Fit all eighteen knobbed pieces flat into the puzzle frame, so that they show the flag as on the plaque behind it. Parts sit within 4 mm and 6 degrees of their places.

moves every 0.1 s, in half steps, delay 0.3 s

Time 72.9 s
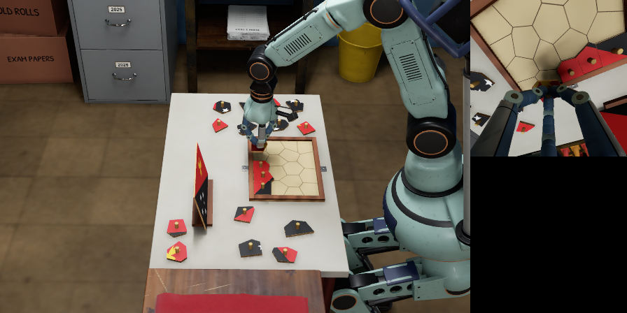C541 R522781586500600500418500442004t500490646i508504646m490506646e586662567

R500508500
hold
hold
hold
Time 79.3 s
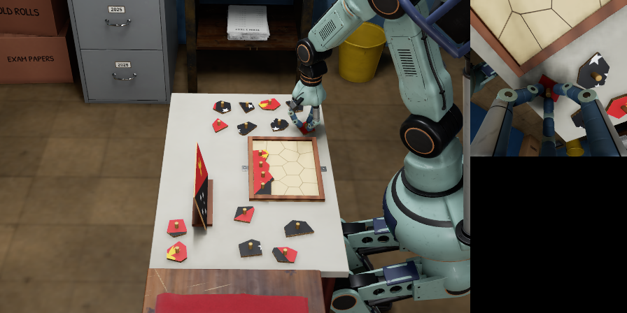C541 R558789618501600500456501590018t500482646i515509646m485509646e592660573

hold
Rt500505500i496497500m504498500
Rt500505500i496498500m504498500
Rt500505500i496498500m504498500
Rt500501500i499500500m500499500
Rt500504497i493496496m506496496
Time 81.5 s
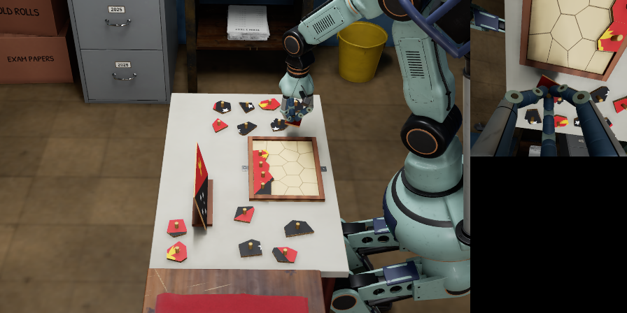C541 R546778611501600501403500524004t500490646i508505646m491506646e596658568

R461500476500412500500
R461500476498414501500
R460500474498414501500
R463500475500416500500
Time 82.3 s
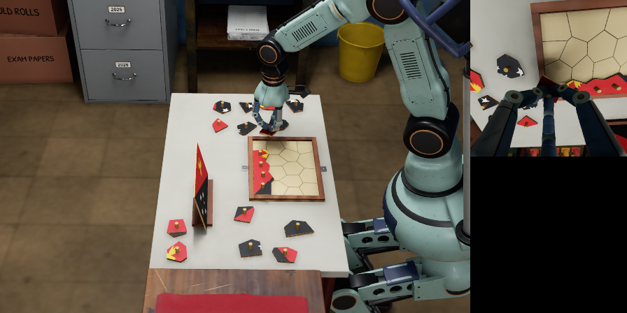C541 R530778601501600500444500417004t500490646i508505646m491506646e589661569

R491528495500478500500
R495528498500488500500
R497524499
R500516500
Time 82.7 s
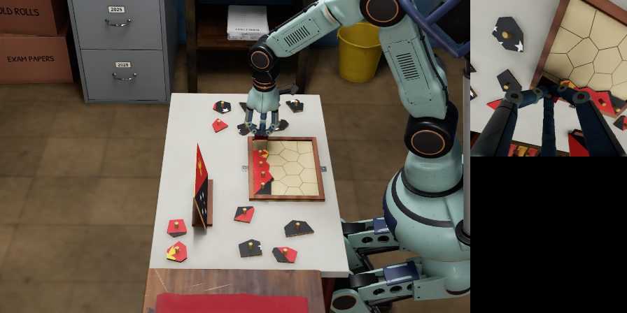C541 R524780597501600500489500401004t500490646i508505646m491506646e585663569

R502508499
hold
hold
hold
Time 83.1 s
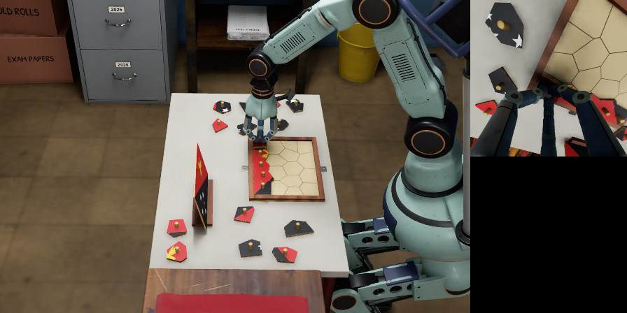C541 R523785597501600500494500400004t500490646i508505646m491506646e582664570

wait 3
R500504500
R500506500
R500508500
R500508500
R500508500500498500500
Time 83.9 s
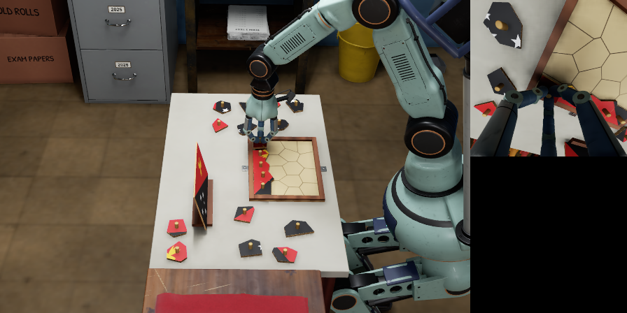C541 R523786597501600500494500400004t500490646i508505646m491506646e582664571

R498506501
R498506501
R498504501
hold
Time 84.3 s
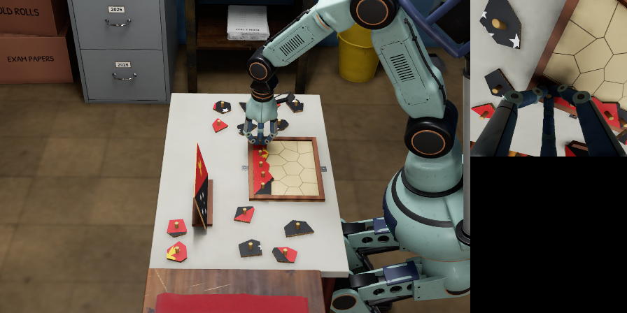C541 R523787597501600500494500400004t500490646i508505646m491506646e581665571

hold
Rt500506497i492496495m508495496
Rt500499500i499500500m501500500
Rt500498500i502501500m498501500
Rt500496500i503502500m496502500
Rt500496500i503502500
hold
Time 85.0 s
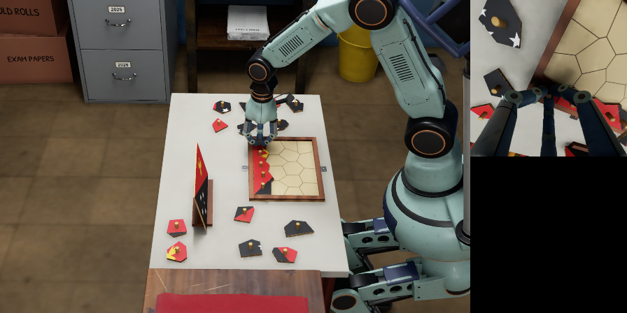C541 R523788597500600500495500400006t500489646i509505646m490506646e580665571

Rt500498500i502501500
Ri503501500
R500494500i502501500
R500482500
R498468505500502500500t500499500m499500500
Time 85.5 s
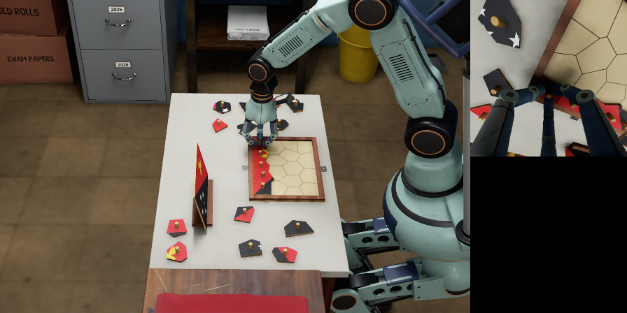C541 R523788597501600500495500400013t500485646i512507646m487508646e580665571

R494460511500506500500
R488462527500514500500m499501500
R479470547500524500500t500499501
R472482561500530500500
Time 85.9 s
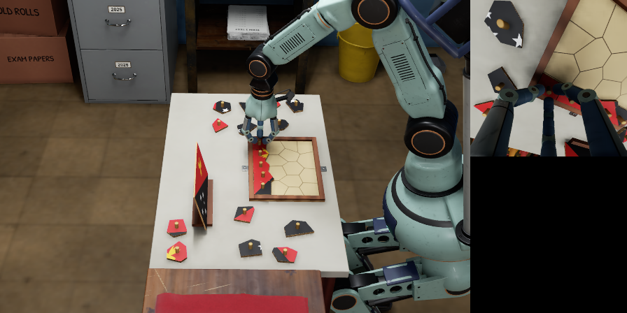C541 R523784598500600500494500400016t500484646i514508646m486508646e582664571

R469496567500532500500
R473508558500528500500
R480518544500522500500
R487518530500514500500
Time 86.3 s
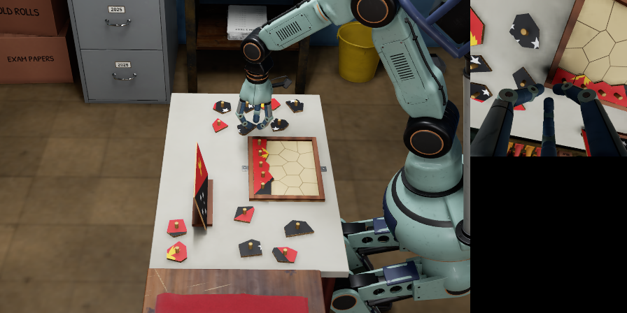C541 R519778607500600500478500402018t500483647i514508646m486509646e581665573

R490512518503508501500
R495506509503504501500
hold
hold
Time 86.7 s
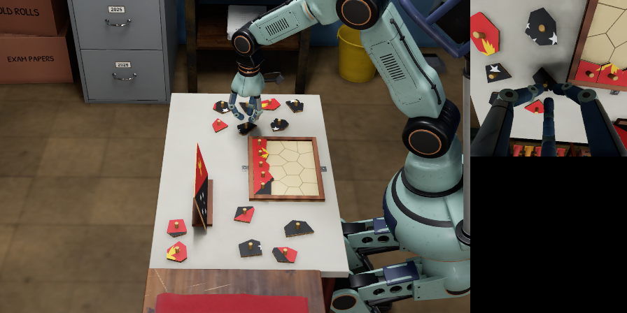C541 R514781617501600499462499407018t500483647i514508646m485509646e575670579

hold
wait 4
R502510499
R502522499
R500528500
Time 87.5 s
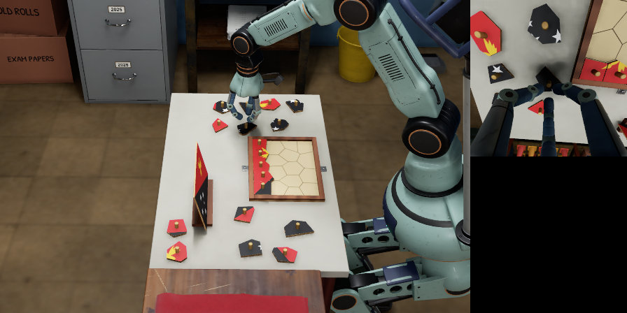C541 R513782618500600500461500408018t500483647i514508646m485509646e574670579

R500528500
R502524499
R500518500
hold
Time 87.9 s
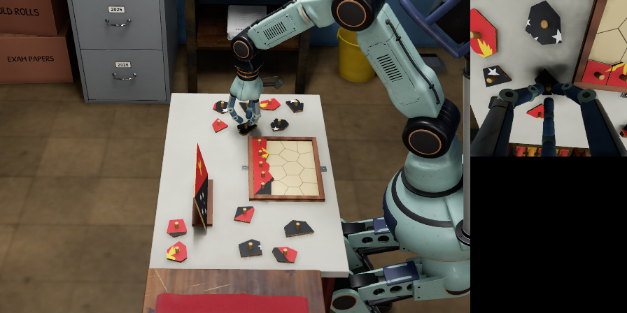C541 R514785618500600500461500408018t500483647i514508646m485509646e573672580

hold
hold
Rt500506500i496498501m503498501
hold
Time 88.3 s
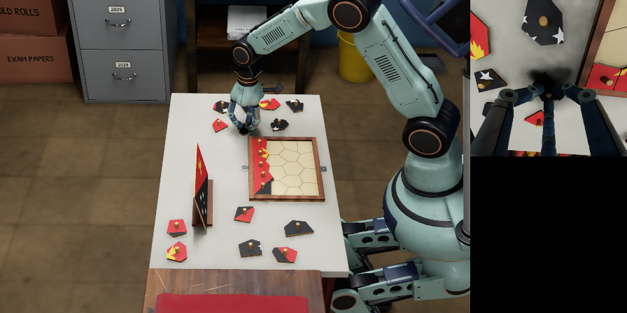C541 R514789618501600500461500408018t500483647i514508646m485509646e571673581

Rt500506500i496498500m504497500
Rt500506500i494497500m505497500
Rt500506500m505497500
Rt500503498i497498498m503498498
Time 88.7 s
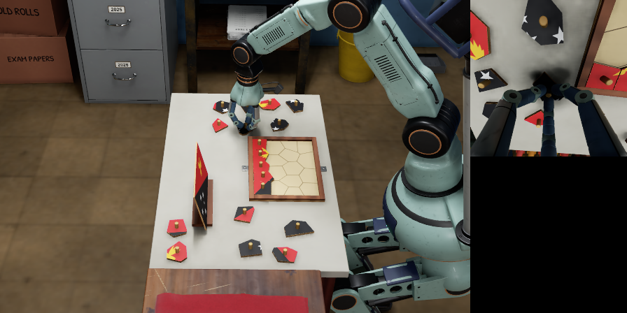C541 R514789618500600500461500408010t500488647i512507647m488507647e571673581

Rt500507495i491494493m510494493
Rt500512492i485491489m515491489
R500494500t500513493i483491489m517491489
R500482500m516491490
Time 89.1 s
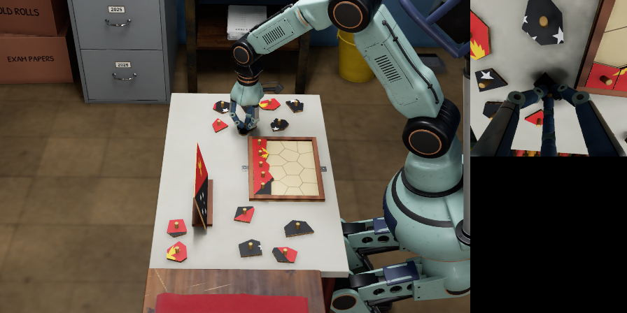C541 R514789618500600500461500408006t500490647i510506648m490506647e572673581

R500468496500504500500
R502460490500512500500
R508460479500524500500
R512466464500540500500
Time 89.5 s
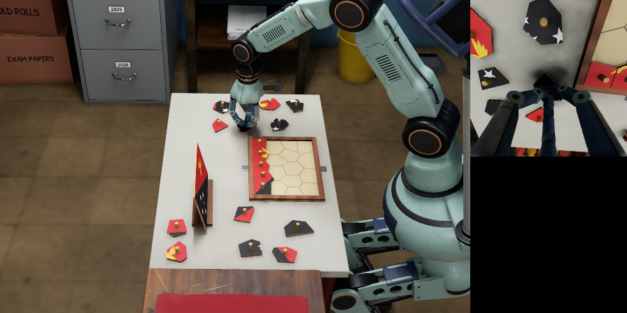C541 R514786618500600500460500408004t500491646i509505646m490505646e572672580

R516476449500558500500
R521490436497572499500
R523498428497578499500
R524500428500582500500
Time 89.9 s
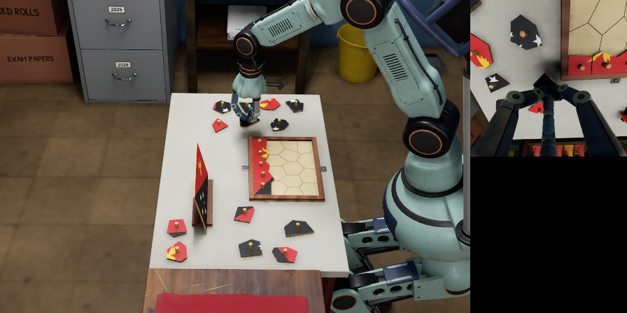C541 R515778612500600501440500420004t500491646i509505646m490505646e577668576

R526500427500584500500
R524500428500582500500
R523500428497582499500
R524500426498584501500
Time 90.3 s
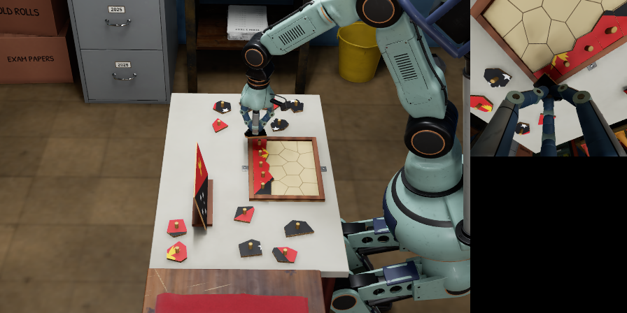C541 R521778596500600501406500467004t500491646i509505646m490505646e584663570

R524500428500584500500
R524500428497582499500
R523500428498582501500
R524500428500584500500
